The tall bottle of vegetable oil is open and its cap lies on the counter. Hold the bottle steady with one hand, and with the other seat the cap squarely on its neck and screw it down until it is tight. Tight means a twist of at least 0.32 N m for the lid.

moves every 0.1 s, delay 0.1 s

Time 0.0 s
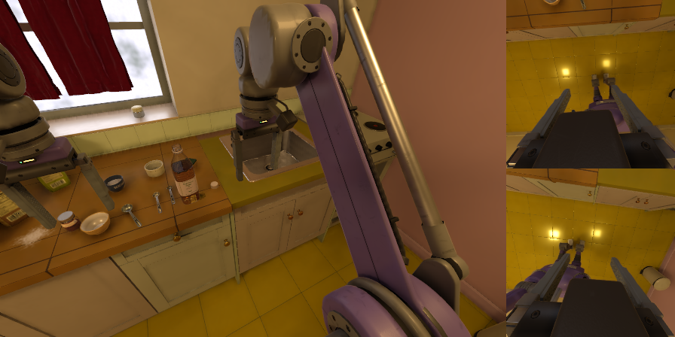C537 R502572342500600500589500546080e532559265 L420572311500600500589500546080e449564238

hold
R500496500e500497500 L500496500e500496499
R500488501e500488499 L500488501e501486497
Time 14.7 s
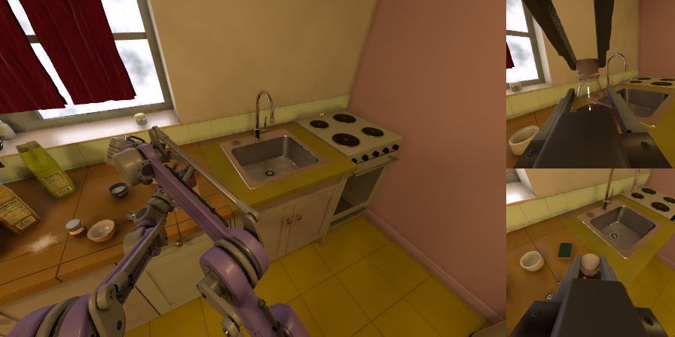C537 R429605410525557578595500469035e491584295 L430617413523483596597500477062e441580268

hold
R500500500500499500500
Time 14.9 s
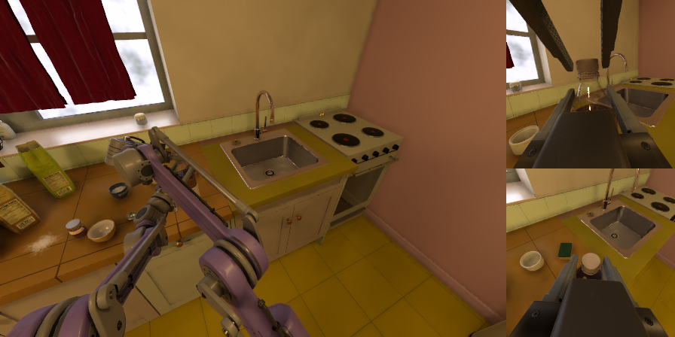C537 R429605410525557578595500469049e491584295 L430617413523483596597500476062e441580268

R500500500500492500500
R499499500499485500500
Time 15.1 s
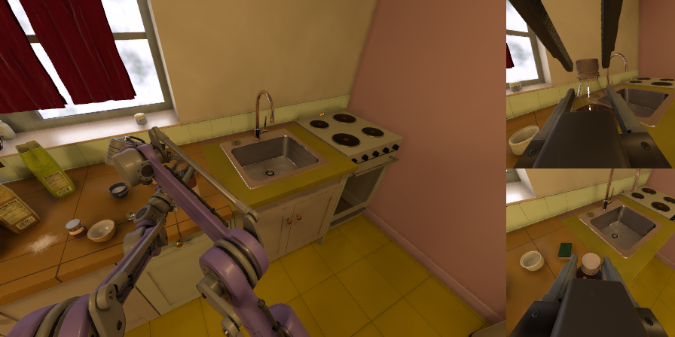C537 R429605410525557578595500470049e491584295 L430617413523483596597500476062e441580268

R500499500499482500500
R499500500500482501500
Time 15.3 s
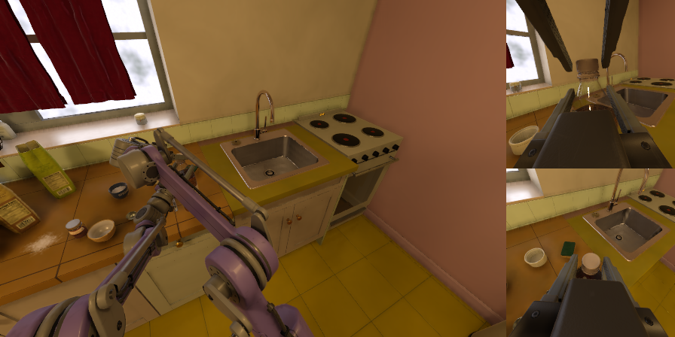C537 R429605410517557580598499480049e496579292 L430617413523483596597500476062e441580268

R498500500500482501500
R499500500500481500500
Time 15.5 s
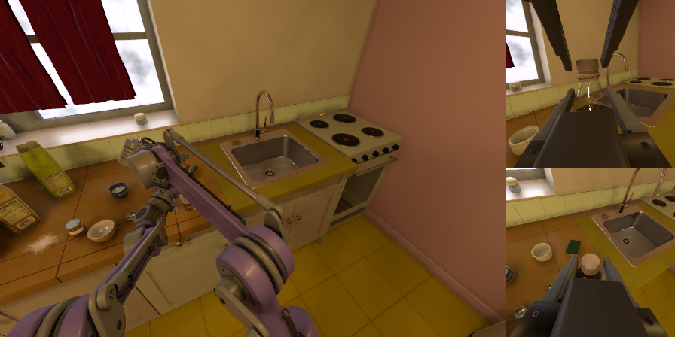C537 R429605410506557582600500493049e501574289 L430617413523483596597500476062e441580268

R499500500500481500500
R499501500500481500500
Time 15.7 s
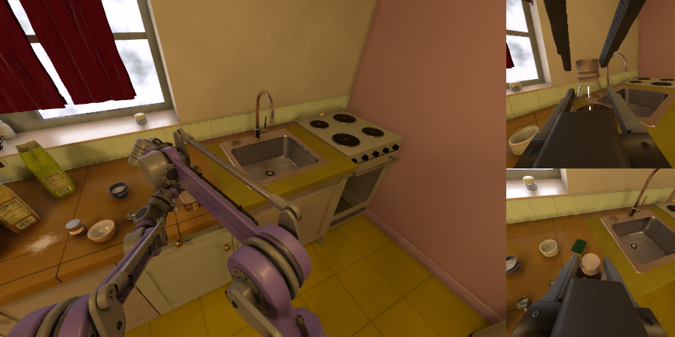C537 R428605410494557582600500507049e506570286 L430617413523483596597500476062e441580268

R498501500500482500500
R499500500500482500500
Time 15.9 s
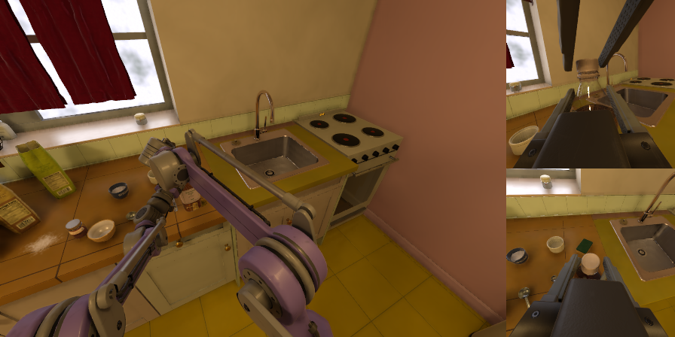C537 R428605410483557580598500521049e510568284 L430617413523483596597500476062e441580268

R499500500499481500500
R499500500499481500500
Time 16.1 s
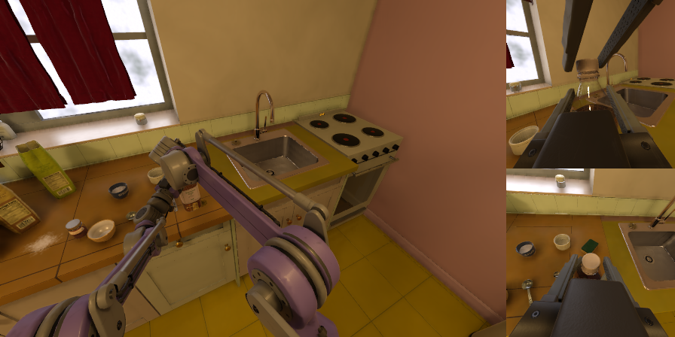C537 R428605410473557577594500533049e513566283 L430617413523483596597500476062e441580268

R499500500500482500500
R499501499500482500500
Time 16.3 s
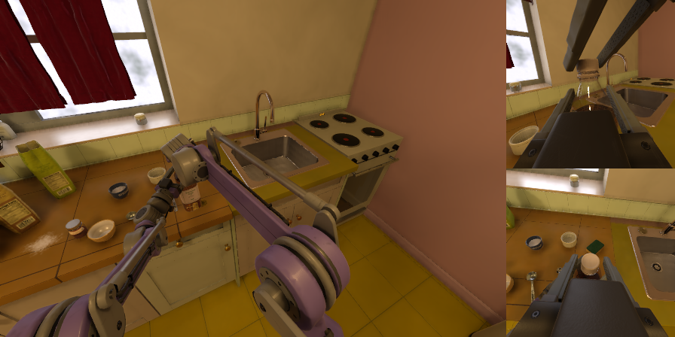C537 R428605410462558572589500546049e515565283 L430617413523483596597500476062e441580268

R499501499500481500500
R499500499500481500500
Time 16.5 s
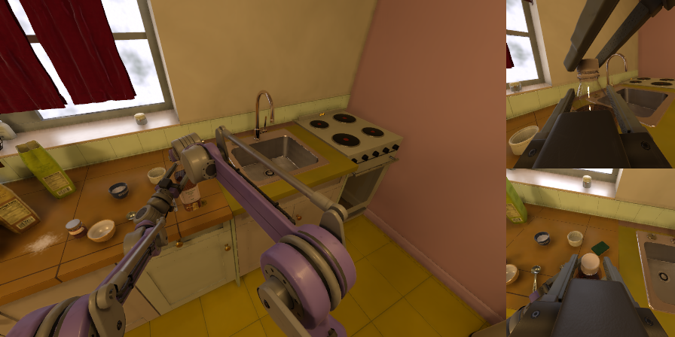C537 R428605410453558567582500557049e517565283 L430617413523483596597500476062e441580268

R499500499500481500500
R498500499500481500500
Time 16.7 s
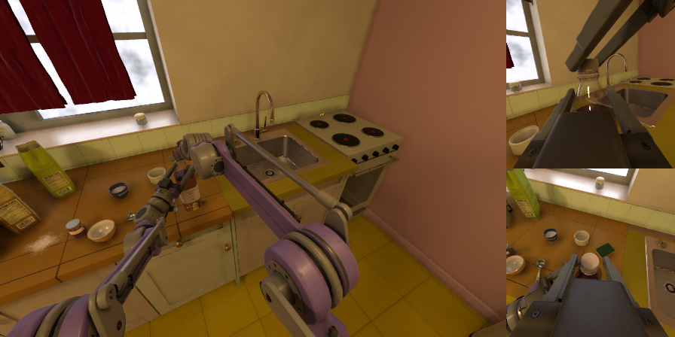C537 R427605410445558560574500568049e518565285 L430617413523483596597500476062e441580268

R498500499500481500500
R498500499500481500500
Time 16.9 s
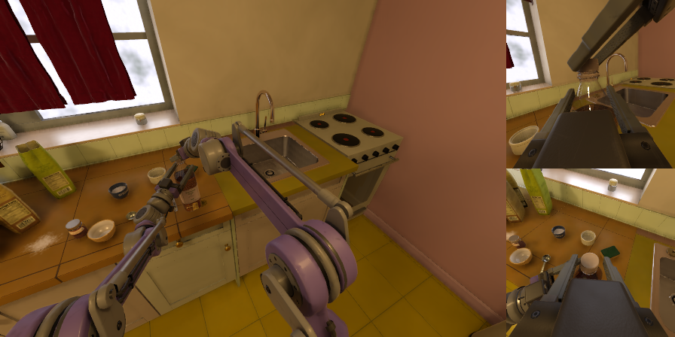C537 R427605409437558552564500577049e518566287 L430617413523483596597500476062e441580268

R499500499500481500500
R500500499500482501500
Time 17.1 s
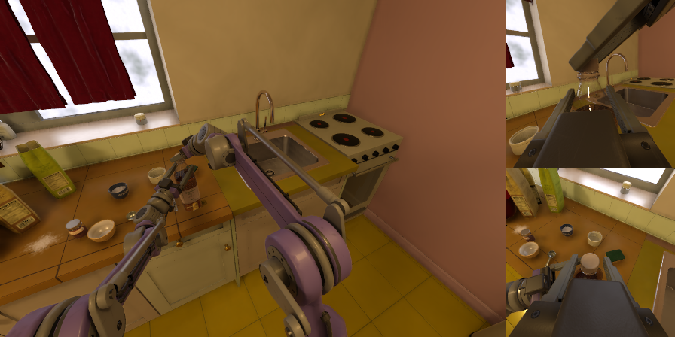C537 R427605409431558543553500585049e518568290 L430617413523483596597500476062e441580268

R500500499500489501500
R500500500500496500500
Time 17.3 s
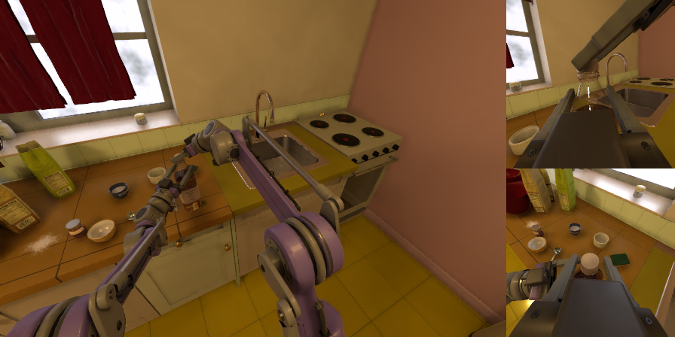C537 R427605409425558533541500591049e518570294 L430617413523483596597500476062e441580267

hold
R500501500
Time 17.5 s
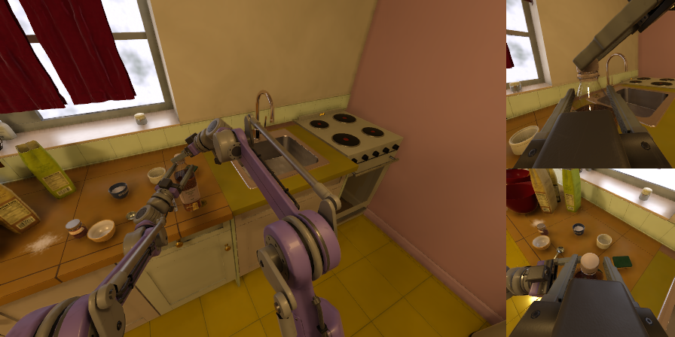C537 R427605409424557530537500593049e518571295 L430617413523483596597500476062e441580268

R500501500500500500479
hold
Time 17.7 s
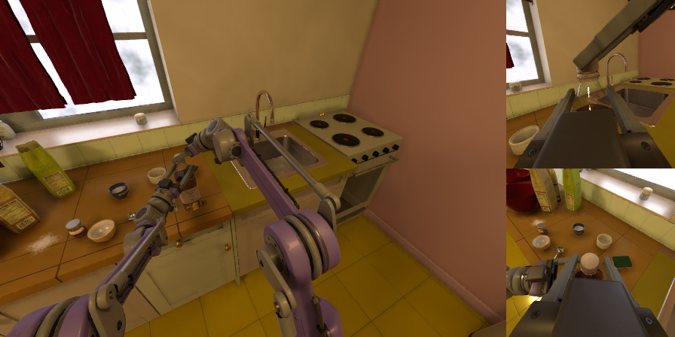C537 R427605409424558530537500593049e518571295 L430617413523483596597500476062e441580268

hold
hold
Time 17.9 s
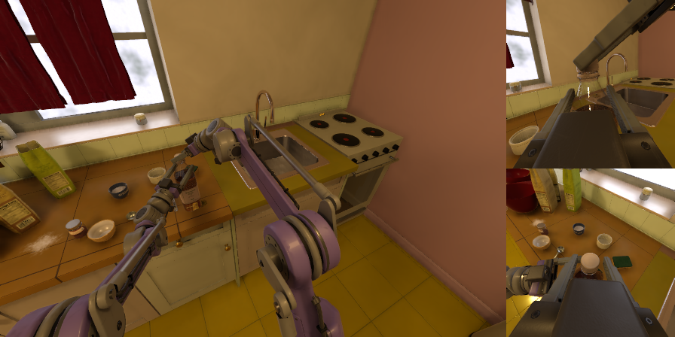C537 R427605409424557530537500593049e518571295 L430617413523483596597500476062e441580268

hold
hold
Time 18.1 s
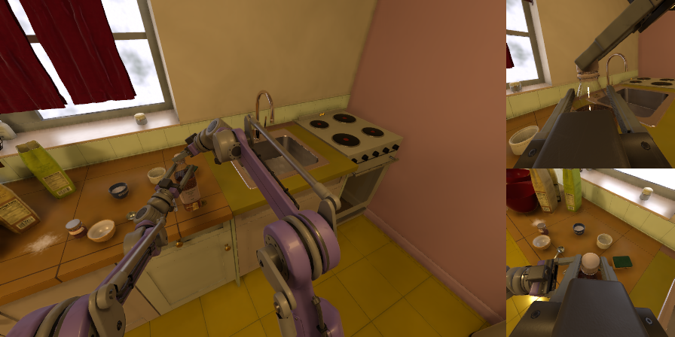C537 R427605409424558530537500593036e518571295 L430617413523483596597500476062e441580268

R500500501500501500500
R500501501500508500490
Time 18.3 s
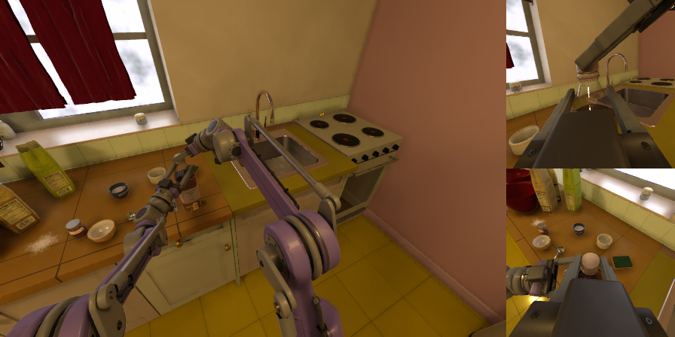C537 R427605409424558530537500593036e518571295 L430617413523483596597500476062e441580268

R500501501500515500500
R500501501500518500500
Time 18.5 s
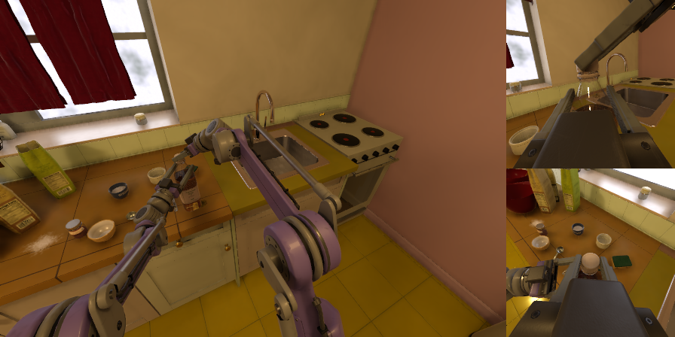C537 R427605409425558534541501591036e518570294 L430617413523483596597500476062e441580267

R501501502500518500500
R501501502500518500500
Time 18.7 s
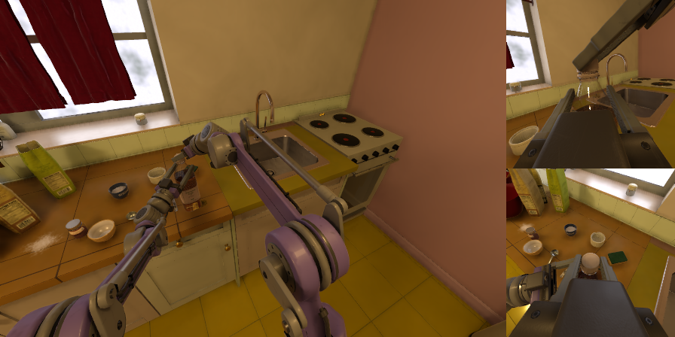C537 R427605409431557543553500585036e518568290 L430617413523483596597500476062e441580268

R501501502500518500500
R501501502500518500500
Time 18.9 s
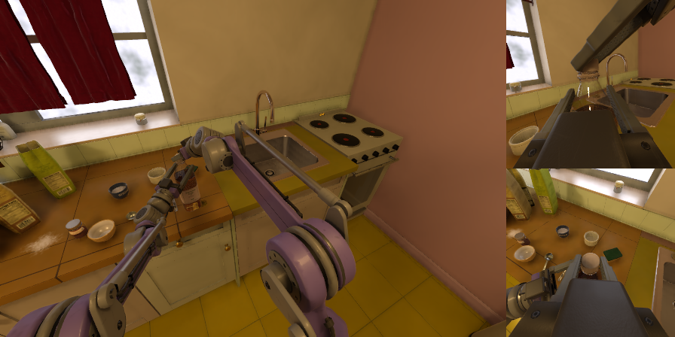C537 R427605409437557552564500577036e518566287 L430617413523483596597500476062e441580268

R501501501500518500500
R501501501500518500500
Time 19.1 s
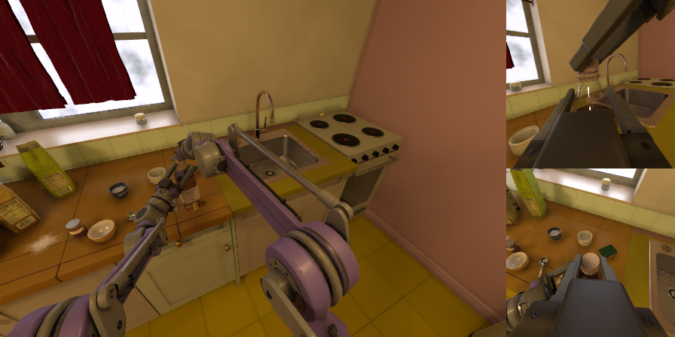C537 R427605409445557560574500567036e518565284 L430617413523482596597500476062e441580268

R501501501500518500500
R500501501499518500500
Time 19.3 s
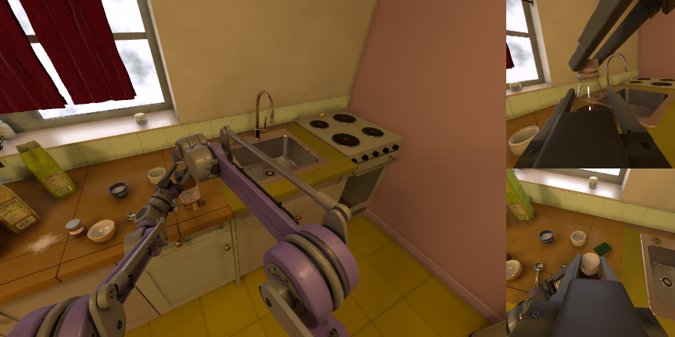C537 R427605409453557567582500557036e517565283 L430617413523482596597500476062e441580268

R500501501499519500500
R501501501500519500500
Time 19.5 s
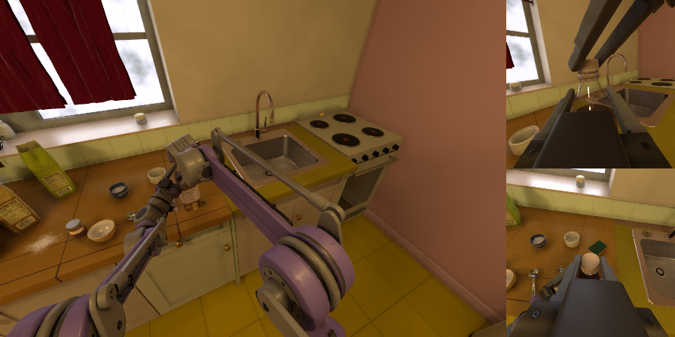C537 R428605410463558573589500545036e516565283 L430617413523483596597500476062e441580268

R501501501500518500500
R501501501500518500500
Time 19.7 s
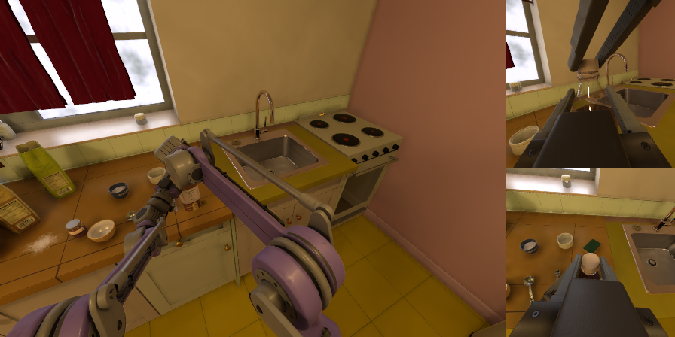C537 R428605410473557578595500532036e513566283 L430617413523483596597500477062e441580268

R501501501500518500500
R501501501500519500500
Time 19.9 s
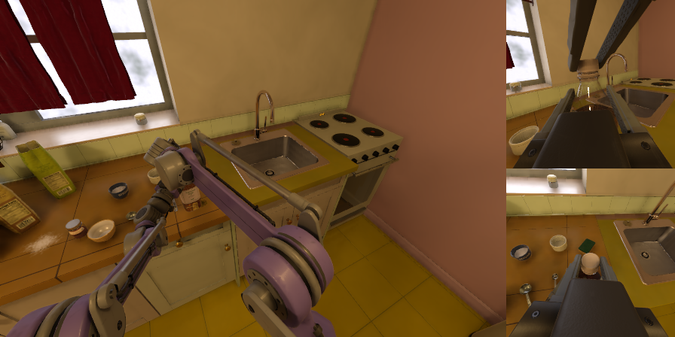C537 R428605410484557580598500520036e510568285 L430617413523483596597500477062e441580268

R501501500500519500500
R501501500500518500500
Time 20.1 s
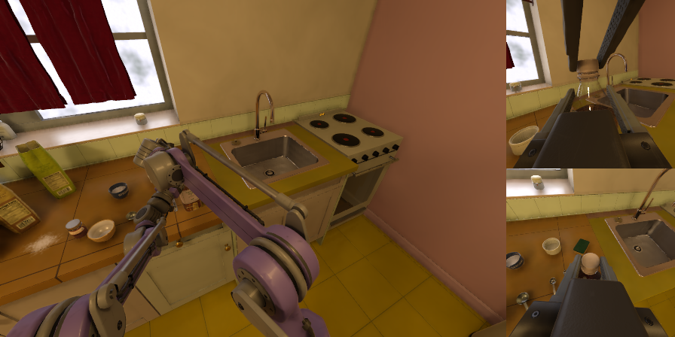C537 R428605410495557582600500506036e506570286 L430617413523483596597500477062e441580268

R501501500500518500500
R501501500500518500500
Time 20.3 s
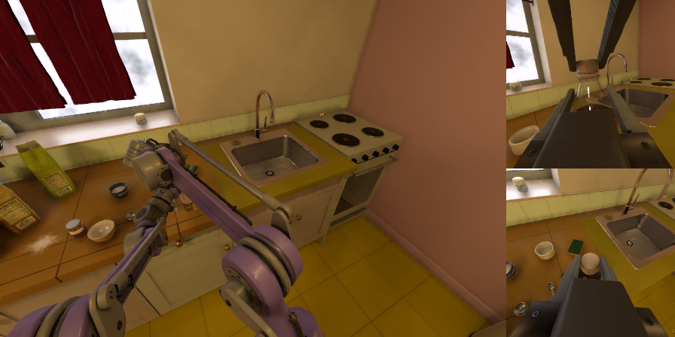C537 R429605410506557582600500492036e501574289 L430617413523483596597500477062e441580268

R500501500500517500500
R500501500500511500500
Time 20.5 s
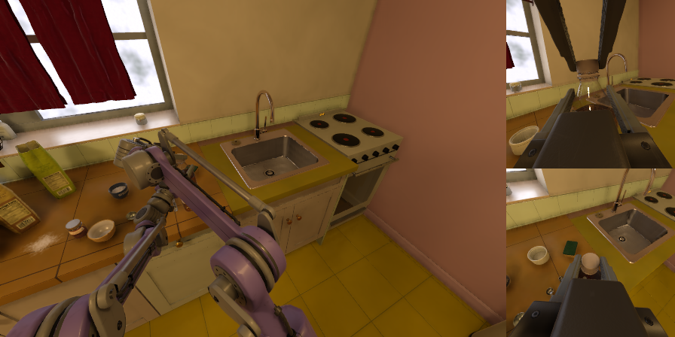C537 R429605410517557580598500479036e496579292 L430617413523483596597500477062e441580268

hold
hold
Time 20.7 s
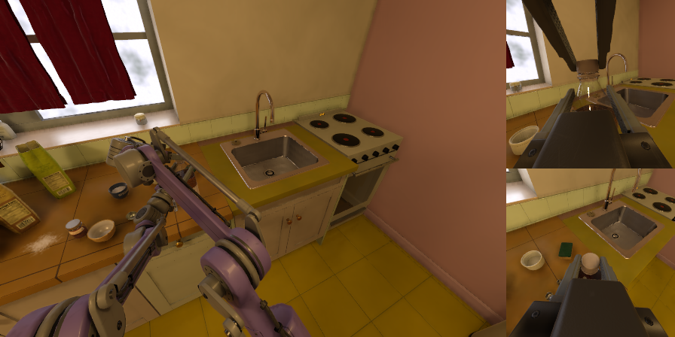C537 R429605410525557578595500470036e492584295 L430617413523483596597500477062e441580267

R500501500500500500514
hold
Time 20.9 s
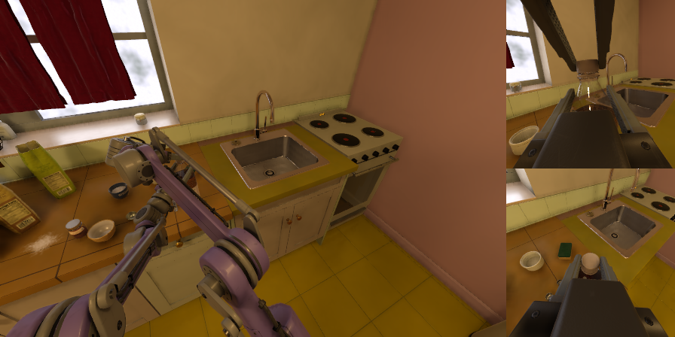C537 R429606410525557578595500469036e491584295 L430617413523483596597500477062e441580268

hold
hold
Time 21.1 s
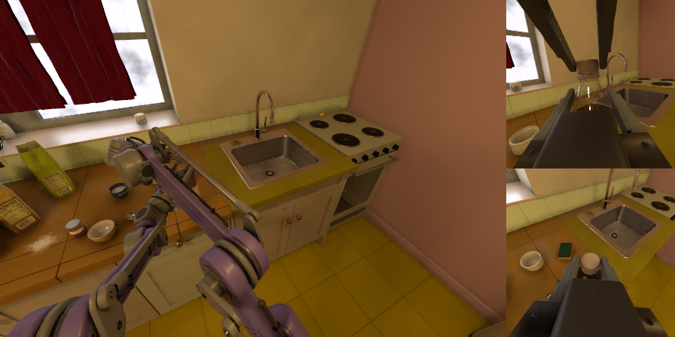C537 R429606410525557578595500469047e491584295 L430617413523483596597500477062e441580268

R500500501500498500500
R499500501500492500500
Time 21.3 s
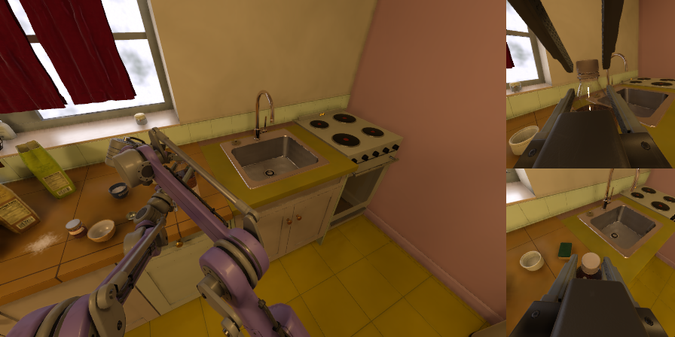C537 R429606410525557578595500469050e491584295 L430617413523483596597500477062e441580268

R499500500500485500500
R500500500500481500500
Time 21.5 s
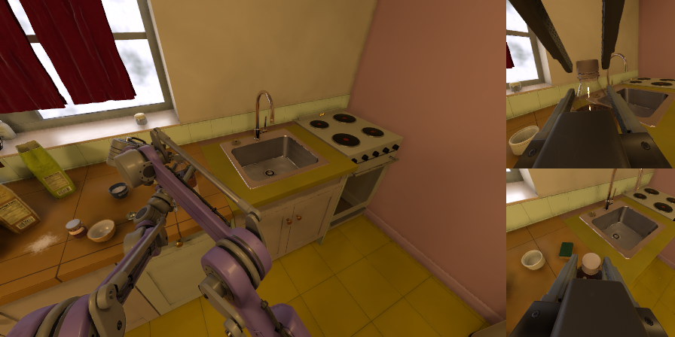C537 R429606410522557579597500474050e493582293 L430617413523483596597500476062e441580268

R500500500499480500500
R498500500499481500500
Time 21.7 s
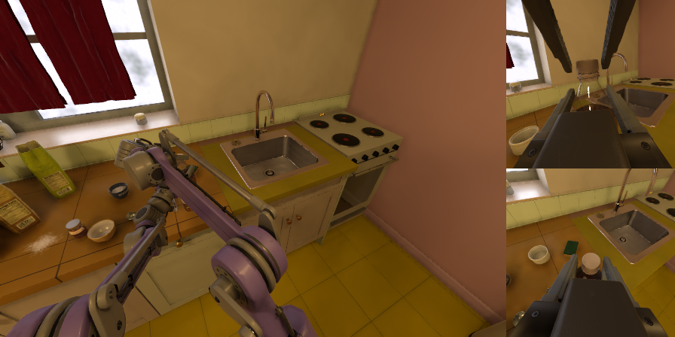C537 R429606410511557582599500487050e499576290 L430617413523483596597500476062e441580268

R498500500500481500500
R498500500500480500500
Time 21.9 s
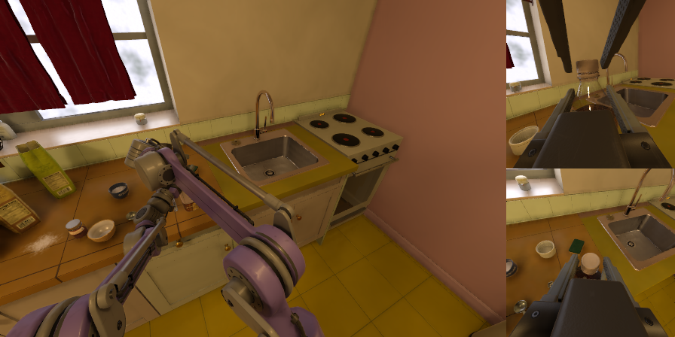C537 R428606410499558582600500501050e504572287 L430617413523483596597500476062e441580268

R499500500500480500500
R499500500500481501500
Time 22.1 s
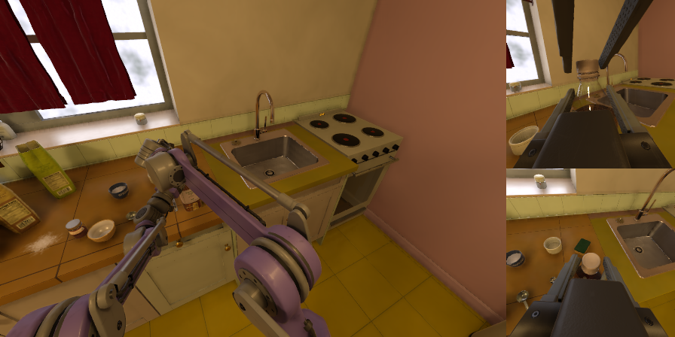C537 R428606410487557581599499516050e509569285 L430617413523483596597500476062e441580268

R499500500499481500500
R499500500499481500500
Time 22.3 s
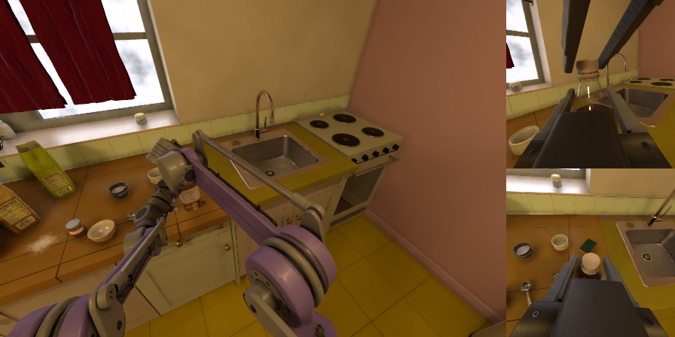C537 R428606410476557578596500530050e512567284 L430617413523483596597500476062e441580268

R499500500500480500500
R499500499500480500500
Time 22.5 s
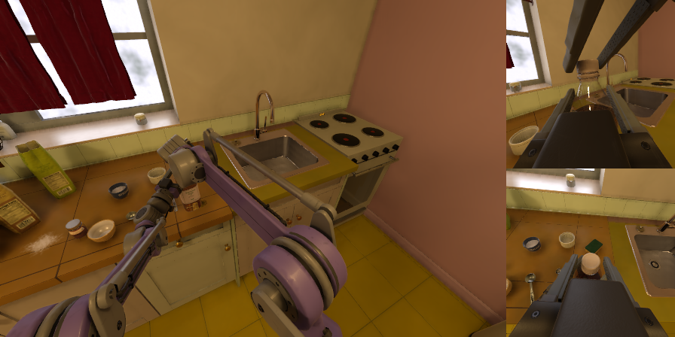C537 R428606410465558574591500543050e515566283 L430617413523483596597500476062e441580268

R499500499500480500500
R499500499500481500500
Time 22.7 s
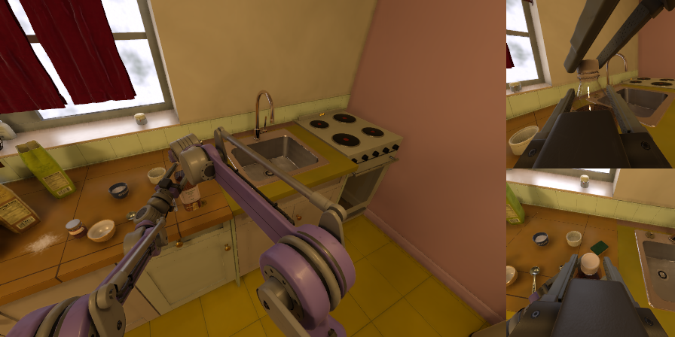C537 R428606410455558568583500555050e517565283 L430617413523483596597500476062e441580268

R499500500500481500500
R498500499500480500500
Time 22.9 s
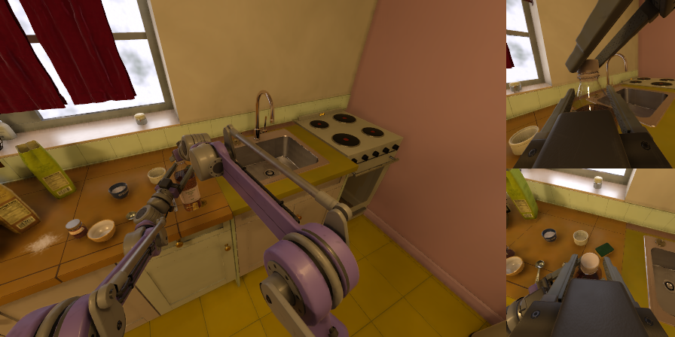C537 R427606409446558561575500566050e518565284 L430617413523483596597500476062e441580268

R498500499500480500500
R498500498500480500500
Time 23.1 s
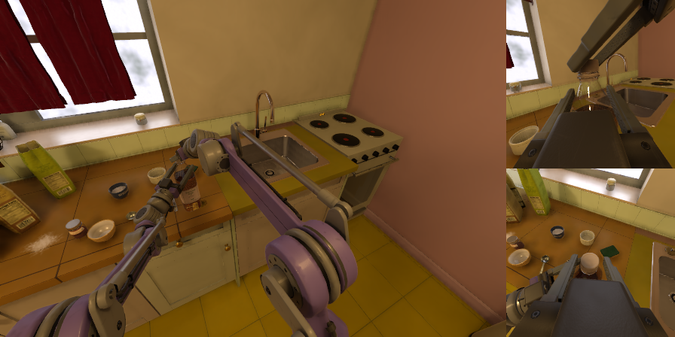C537 R427606409438558553565500576050e518566287 L430617413523483596597500476062e441580268

R499500499500480501500
R499500499500480501500
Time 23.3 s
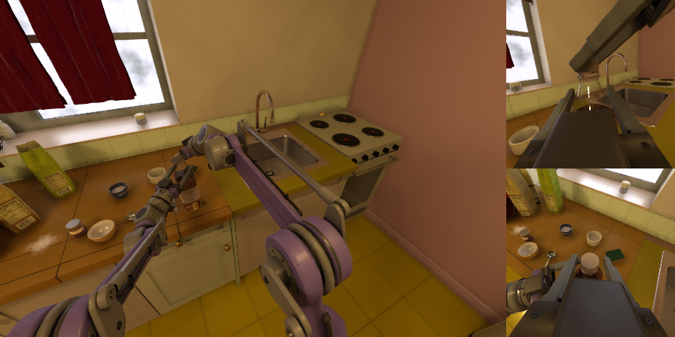C537 R427606409431558543553500585050e518568290 L430617413523483596597500476062e441580268

R499500499501481500500
R500500499501488500500
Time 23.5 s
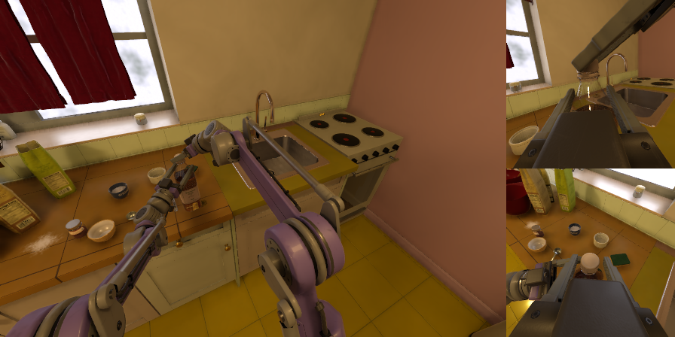C537 R427606409425557533541501591050e518570294 L430617413523483596597500476062e441580268

hold
hold
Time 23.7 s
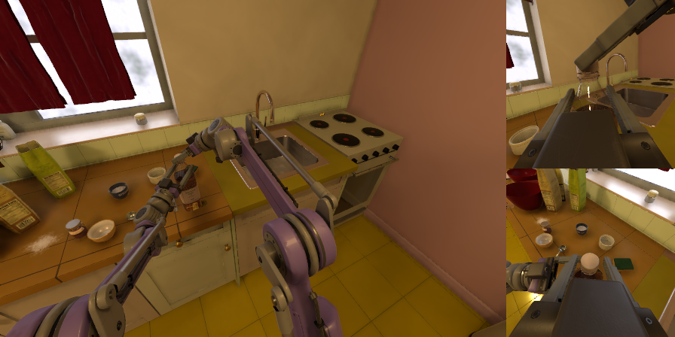C537 R427606409422557526531500595050e517572297 L430617413523483596597500476062e441580267

R499500500
hold
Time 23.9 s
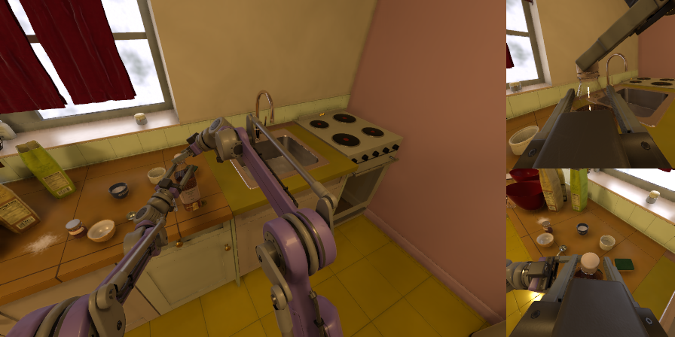C537 R427606409422557525531500595050e517572298 L430617413523483596597500476062e441580268

hold
hold
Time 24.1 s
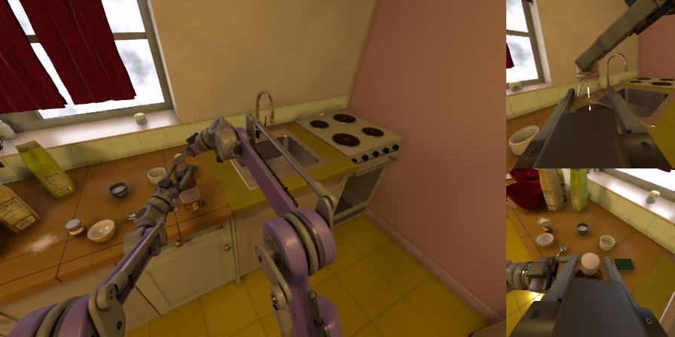C537 R427606409422557525531500595050e517573298 L430617413523483596597500476062e441580268

hold
R499501501
hold
R500500500
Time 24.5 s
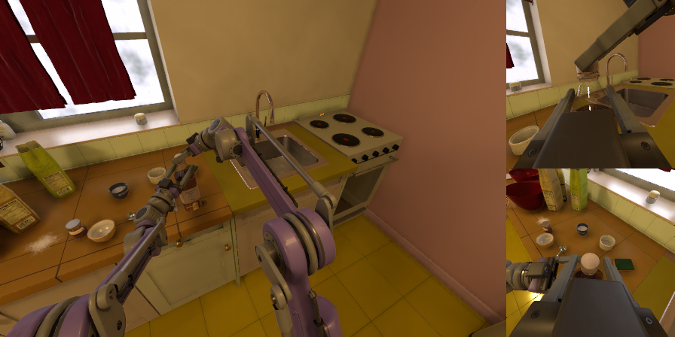C537 R426606409422557525531500595050e517573298 L430617413523483596597500476062e441580268

hold
R500500500499500500479
